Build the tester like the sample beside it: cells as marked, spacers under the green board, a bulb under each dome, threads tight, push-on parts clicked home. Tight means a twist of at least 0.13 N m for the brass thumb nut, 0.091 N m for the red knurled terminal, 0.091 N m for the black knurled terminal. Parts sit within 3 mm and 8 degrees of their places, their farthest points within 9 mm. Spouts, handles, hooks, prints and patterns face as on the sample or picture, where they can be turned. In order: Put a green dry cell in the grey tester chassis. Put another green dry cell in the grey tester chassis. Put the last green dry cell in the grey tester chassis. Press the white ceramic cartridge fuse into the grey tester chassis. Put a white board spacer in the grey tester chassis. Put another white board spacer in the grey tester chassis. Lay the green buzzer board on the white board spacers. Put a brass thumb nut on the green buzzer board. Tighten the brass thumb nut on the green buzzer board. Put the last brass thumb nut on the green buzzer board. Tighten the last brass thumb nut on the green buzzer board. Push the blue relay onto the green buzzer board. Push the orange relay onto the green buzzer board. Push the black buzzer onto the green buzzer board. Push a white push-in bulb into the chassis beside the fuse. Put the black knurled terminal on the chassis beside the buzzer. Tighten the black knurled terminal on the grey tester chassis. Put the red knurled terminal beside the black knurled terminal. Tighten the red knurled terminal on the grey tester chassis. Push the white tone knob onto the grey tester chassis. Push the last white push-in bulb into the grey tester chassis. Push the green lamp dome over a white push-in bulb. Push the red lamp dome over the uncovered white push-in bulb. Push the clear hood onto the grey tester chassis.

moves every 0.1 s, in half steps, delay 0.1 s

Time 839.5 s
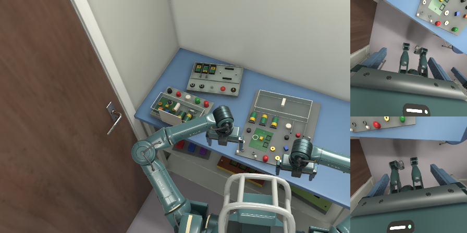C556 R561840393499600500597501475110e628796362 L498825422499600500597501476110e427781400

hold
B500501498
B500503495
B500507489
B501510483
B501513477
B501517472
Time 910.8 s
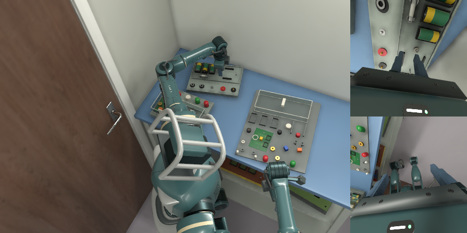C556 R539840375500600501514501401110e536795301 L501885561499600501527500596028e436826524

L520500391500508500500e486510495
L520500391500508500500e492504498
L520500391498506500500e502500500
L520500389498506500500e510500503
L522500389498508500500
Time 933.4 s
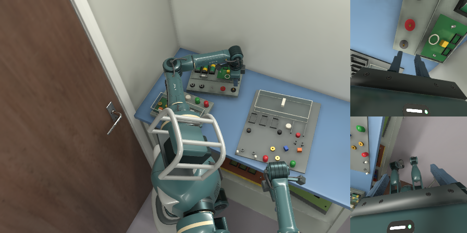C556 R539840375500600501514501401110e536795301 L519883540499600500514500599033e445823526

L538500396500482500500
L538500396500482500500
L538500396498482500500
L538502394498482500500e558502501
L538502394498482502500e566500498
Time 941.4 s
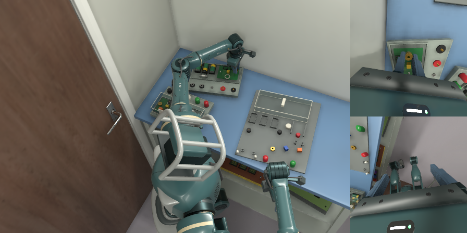C556 R539840375500600501514501401110e536796301 L520885564500600500450500413019e455826527

L500520500
L500514500
L500508500
hold
hold
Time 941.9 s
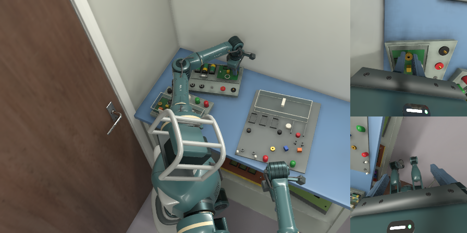C556 R539840375500600501514501401110e536796301 L520888564499600500451500413019e455826527

L500504500500544500500
L500504500500588500500
L500504500500606500500
L500504500500608500500
L500502500500608500500
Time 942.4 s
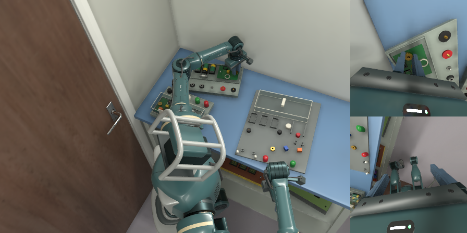C556 R539840375500600501514501401110e536796301 L520888564499600500415500448019e455826527

L500502500500606500500
L500502500500608500500
L500502500500606500500
L502502500498614506500
L506502502497622514500
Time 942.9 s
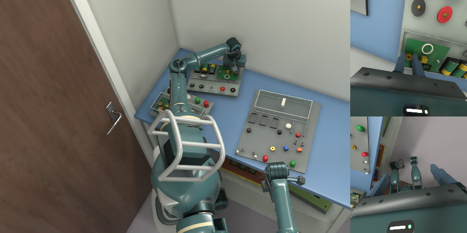C556 R538840375500600501515501401110e536796301 L519889563505600503407503536019e451826527

L508502502497622520500
L510502503497616520500
L504502500498498500500
hold
L500502498492496502500
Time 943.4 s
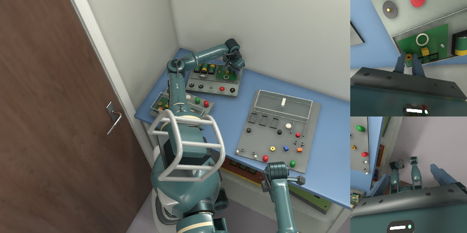C556 R539840375500600501514501401110e536796301 L519889564507600507432500574018e449825527

hold
L496502498492494502500
L500502500500500500510
hold
hold
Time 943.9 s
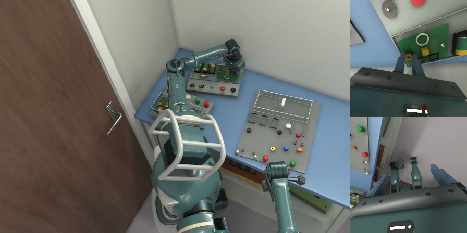C556 R539840375500600501514501401110e536796301 L520889564508599508433500574022e448825527

hold
hold
L498498502500498502490
hold
L500500500500500500500
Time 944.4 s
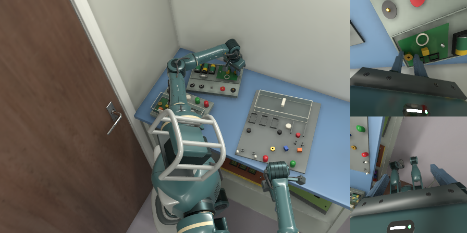C556 R539840375500600501514501401110e536796301 L520889564506600506433499574023e449825527

L498498500500500500510
L496496498
L496492496
L496488494
L496488496500506500500
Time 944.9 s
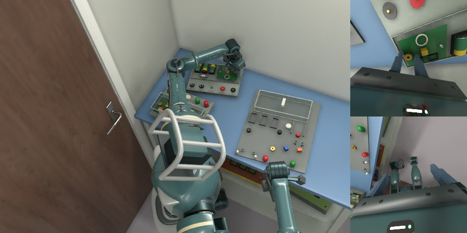C556 R539840375500600501514501401110e536796301 L519888563506600507433499574029e449825527

L498494498500518500500
L500498498500530500500
L500500498500534500500
L500500500500534500500
L500500500500534500500
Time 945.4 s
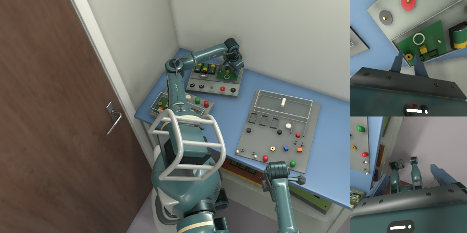C556 R539840375500600501514501401110e536796301 L519886562507600505448499585029e448825526

L502500500498534500500
L502500500498534502500
L502500500500534504500
L500500502500534504500
L500500502500532506500
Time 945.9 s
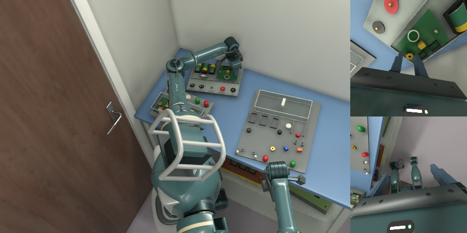C556 R539840375500600501514501401110e536796301 L519886562507600502477499597029e449825527

L502500502500532506500
L502500502500528506500
L500498504500516504500
L500498504500506504500
L502500502500500506500
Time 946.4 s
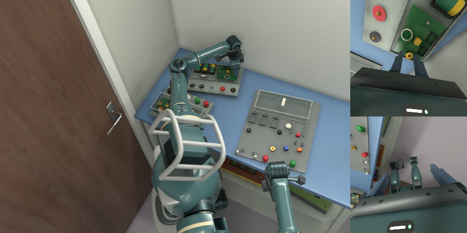C556 R539840375500600501514501401110e536796301 L519886563502600500503500600029e452826527

L502500502
hold
hold
hold
hold
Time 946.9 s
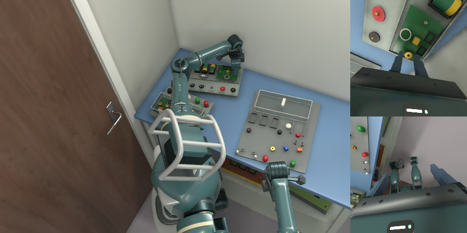C556 R539840375500600501514501401110e536796301 L519886564500600500503500600029e454826527

hold
L502506500
L502510500
L502514500
L500512500
L500508500
hold
